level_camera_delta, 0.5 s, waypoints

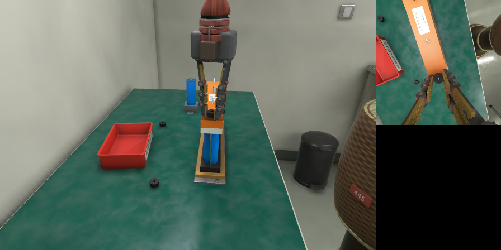R 55 242 569, 0 100 1, 93 0 -36, 23. Base. Camera 444, -1 45 89, 100 1 0

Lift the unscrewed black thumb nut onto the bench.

R501500500499373499491 B500500500
